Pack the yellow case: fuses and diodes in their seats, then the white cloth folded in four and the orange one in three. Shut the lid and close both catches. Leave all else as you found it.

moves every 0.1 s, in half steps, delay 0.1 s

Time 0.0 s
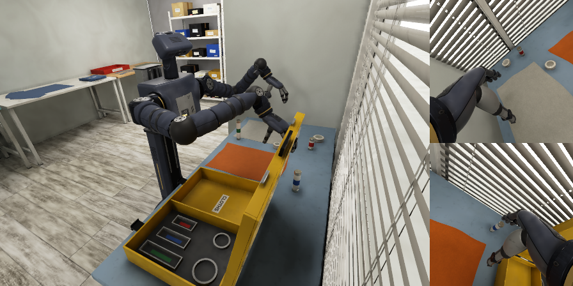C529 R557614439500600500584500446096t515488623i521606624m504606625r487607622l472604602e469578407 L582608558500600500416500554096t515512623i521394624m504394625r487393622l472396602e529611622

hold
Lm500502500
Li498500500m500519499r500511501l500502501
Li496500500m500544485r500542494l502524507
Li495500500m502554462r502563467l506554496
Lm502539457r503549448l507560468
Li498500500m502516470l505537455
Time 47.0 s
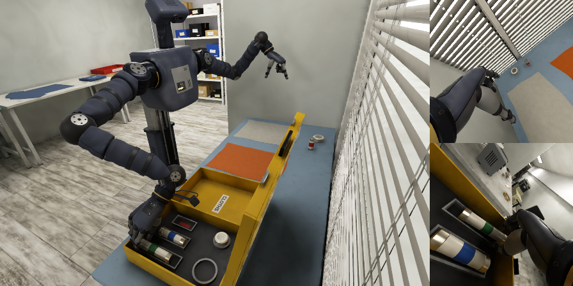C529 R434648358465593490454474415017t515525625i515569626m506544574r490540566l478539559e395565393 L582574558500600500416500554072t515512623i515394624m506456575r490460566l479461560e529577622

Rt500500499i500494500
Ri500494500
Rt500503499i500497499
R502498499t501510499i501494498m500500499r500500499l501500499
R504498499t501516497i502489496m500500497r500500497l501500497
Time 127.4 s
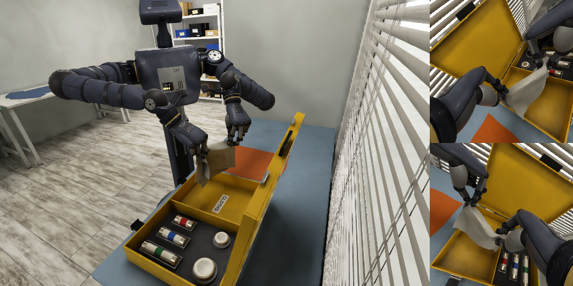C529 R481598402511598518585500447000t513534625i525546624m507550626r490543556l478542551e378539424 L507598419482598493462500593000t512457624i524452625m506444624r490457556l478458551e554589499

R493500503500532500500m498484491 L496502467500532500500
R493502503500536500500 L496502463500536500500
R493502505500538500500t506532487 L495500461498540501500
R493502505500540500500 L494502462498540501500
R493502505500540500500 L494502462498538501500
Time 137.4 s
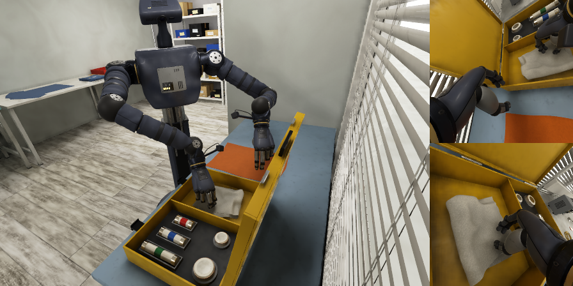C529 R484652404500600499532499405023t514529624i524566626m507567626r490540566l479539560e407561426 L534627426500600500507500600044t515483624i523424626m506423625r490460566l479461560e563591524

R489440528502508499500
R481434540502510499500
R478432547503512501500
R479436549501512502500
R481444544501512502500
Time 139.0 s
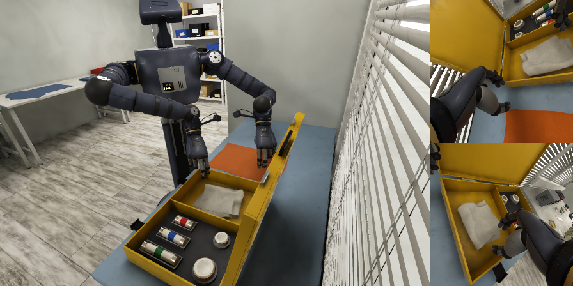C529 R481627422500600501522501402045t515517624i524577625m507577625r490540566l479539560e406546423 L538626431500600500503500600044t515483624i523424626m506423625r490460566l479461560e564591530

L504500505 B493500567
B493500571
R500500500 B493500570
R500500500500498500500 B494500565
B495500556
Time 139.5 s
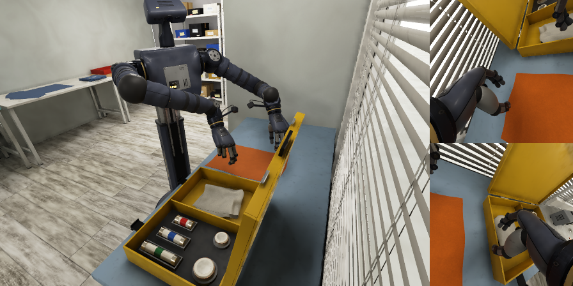C529 R507627440500600500545500411045t515517624i524577625m507577625r490540566l479539560e434546423 L560626462500600500478500598044t515483624i523424626m506423625r490460566l479461560e561591565

R497500499 B496500543
L499500496 B497500527
R497500497
R496500495500502500500 L496498495
hold
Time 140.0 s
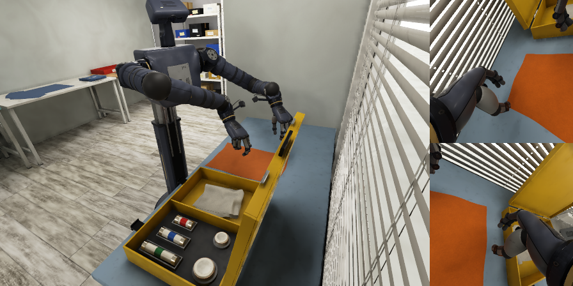C529 R520627453500600500557500418045t515517624i524577625m507577625r490540566l479539560e449546425 L569626482500600500465500594044t515483624i523424626m506423625r490460566l479461560e555591583

L499500498
hold
hold
hold
hold
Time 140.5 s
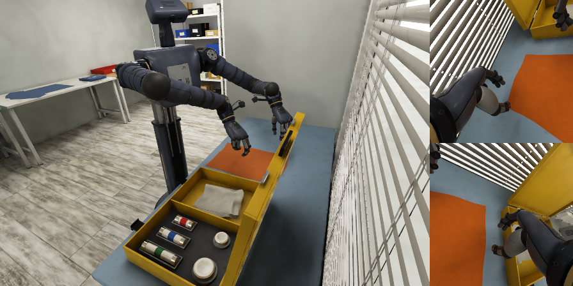C529 R519627452500600500556500417045t515517624i524577625m507577625r490540566l479539560e448546425 L569626481500600500465500594044t515483624i523424626m506423625r490460566l479461560e555591583

R502502499500496500500 L497502503500496500500
R506506498500492500500 L494506507500492500500
R510510494500488500500 L490510513500486500500
R516514492499482498500 L486516518500478500500
R520518490499476498500 L482522524500472500500
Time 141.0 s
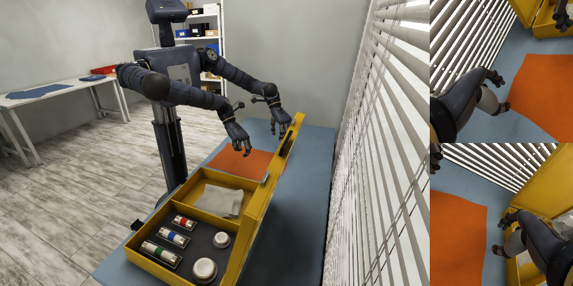C529 R520628452499600500561501421045t515517624i524577625m507577625r490540566l479539560e448546425 L567627482500600500460500591044t515483624i523424626m506423625r490460566l479461560e554592584

R522522489499472498500 L478524526499468498500
R523522489499470498500 L479524528499466498500
R523522489500470500500 L478524526500466500500
R525522488499472498500 L478524526500468500500
R523524489499472498500 L478526526499468498500
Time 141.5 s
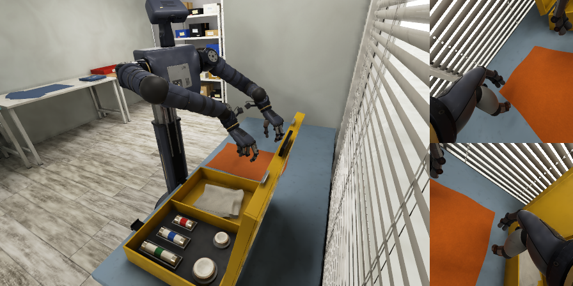C529 R526634449500600499579500438045t515517624i524577625m507577625r490540566l479539560e447548424 L562634489500600499435501576044t515483624i523424626m506423625r490460566l479461560e549597588

R519532493499476498500 L481534523499472498500
R515540494501482497500e496536500 L485542517500478500500
R509548496502488499500e494552500 L491550510502488499500
R505550496500494500500e495552504 L496550506502494499500
R502540499 L498540501
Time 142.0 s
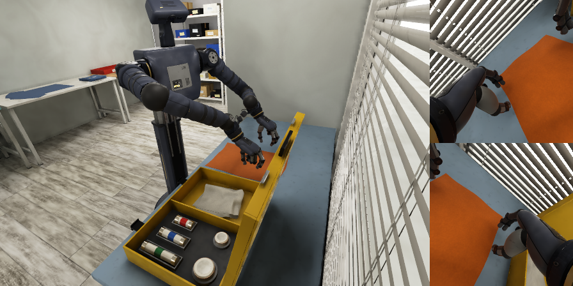C529 R531643447501600500589499455045t515517624i524577625m507577625r490540566l479539560e446555424 L558643494501600499420501560044t515483624i523424626m506423625r490460566l479461560e543604590

R500524500 L500526500
R498512501 L498512501
hold
R500500500
hold
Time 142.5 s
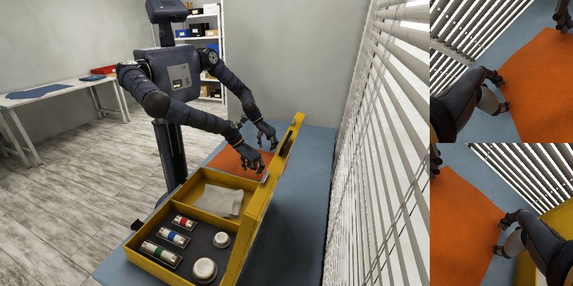C529 R531650446501600499590499456045t515517624i524577625m507577625r490540566l479539560e447561425 L558650494501600499419501559044t515483624i523424626m506423625r490460566l479461560e541605591

L501500502
hold
R500506500 L500506500
R500514500 L500514500
R500526500 L500526500
R500534500 L502534499
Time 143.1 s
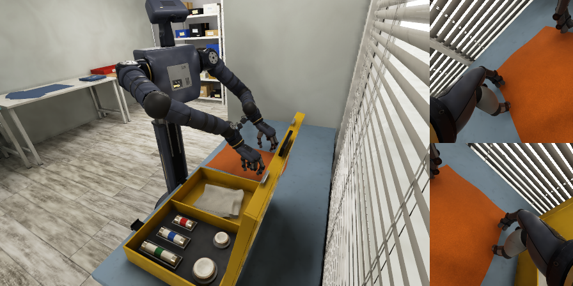C529 R531651446501600499590499455045t515517624i524577625m507577625r490540566l479539560e447562425 L558651495501600500419501559044t515483624i523424626m506423625r490460566l479461560e541606591

R500532500 L502532499
R500522500 L500520500
R500510500 L500510500
Rt500501500
hold
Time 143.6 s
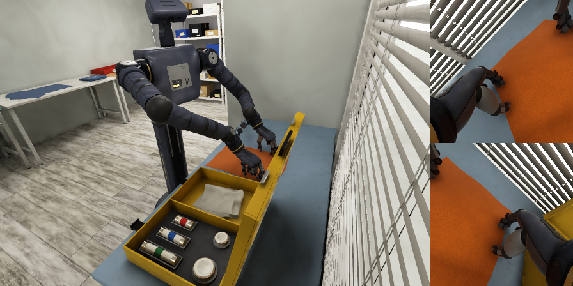C529 R531657446501600499590499455045t515516624i524577625m507577625r490540566l479539560e447566427 L558657494501600499419502559044t514482624i523424626m506423625r490460566l479461560e539607591

Lt501501501
Rm499500500 Li500499500
Rt500505500i500496500m500495500 Lt501495500i500506499m500505500
R499510498 L500508500i500506500
Ri500495500m500495500 L500510500t501495500m500505500
Rt500505500i500496500m500495500 Lt501495500i500505500m500505500
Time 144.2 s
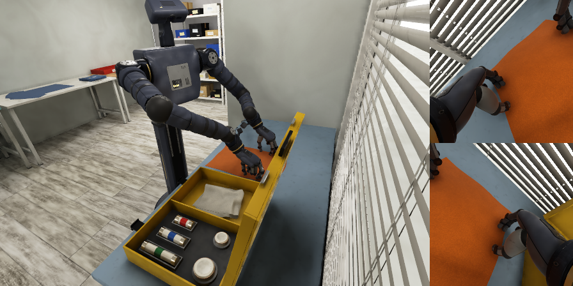C529 R531657447501600500590499456041t515518624i524574625m506573625r490540566l479539560e448566427 L558657494501600499419501559038t514481624i523428625m506427625r490460566l479461560e539607591

Ri500496500m500495500 Li500506500m500505500
Rt500505500i500496500m500495500 Lt501495500i500506500m500505500
R501512497t500505500i500496500m500495500 Lt501495500i500505500m500505500
Rt500505500i500496500m500495500 Lt501495500i500506500m500505500
Rt500506500i500496500m500495500 Lt501494500i500506500m500505500
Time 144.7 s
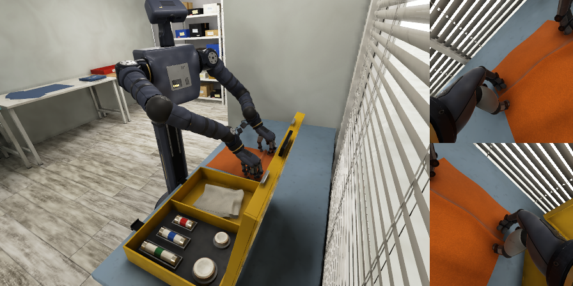C529 R531657447501600500590499456032t515520624i524567625m506566625r490540566l479539560e448566427 L558657494501600499419501559028t514478624i523436626m506434625r490460566l479461560e539607590

Ri500496500m500495500 L504512500t501494500i500506500m500505500
Rt501507500i500496500m500495500 Lt501494500i500506500m500505500
R501510497t501507500i500496500m500495500 Lt501494500i500506500m500505500
Rt501507500i500496500m500495500 Lt501493500i500507500m500505500
R501512497t501507499i500496500m500495500 L503512501t501493500i500507499m500505500
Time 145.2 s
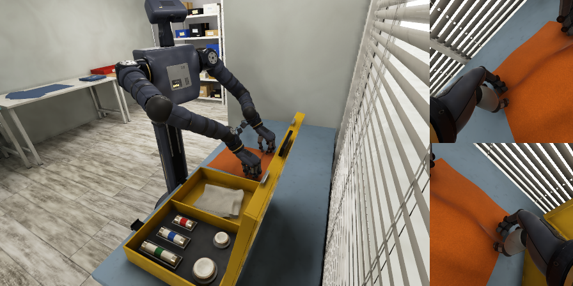C529 R531657447501600500590499456020t514525625i524561625m507558625r490540566l479539560e448566427 L558657494501600499419501559014t514473625i524445626m506442625r490460566l479461560e539607590

Rt500507499i500496500m500495500 L503510501t501493500i500506499m500505500
Rt500507500i500496500m500495500 Lt501493500m500505500
Ri500496500m500495500 Lt501498499m500506499
Rt501500500i500495500m500495500 L503512501m500507499
Ri500495500m500495499 Lt501488497i499502499m500504497r500500499
